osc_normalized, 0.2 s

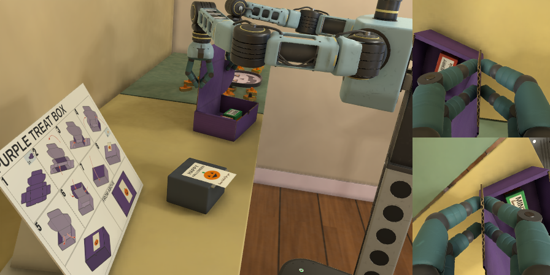R 567 -137 1038, 0 0 -100, -92 39 0, 0, tips 19 -5 131, 19 8 131, -19 8 130, -19 -5 130. L 558 145 1036, 0 0 -100, 90 44 -1, 0, tips 19 4 130, 19 -9 130, -19 -9 129, -19 4 129. Base. Camera -6 1307 1406, 37 -84 -40, -89 -44 8

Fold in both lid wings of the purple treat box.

[-0.039, 0.029, -0.001, 0.002, -0.003, -0.357, 1.00, 0.000, 0.000, 0.000, 0.000, 0.000, 0.000, 0.000, 0.000, 0.000, 0.000, 0.000, 0.000, -0.044, -0.034, 0.000, 0.002, -0.001, 0.347, 1.00, 0.000, 0.000, 0.000, 0.000, 0.000, 0.000, 0.000, 0.000, 0.000, 0.000, 0.000, 0.000, 0.000, 0.000, 0.000]
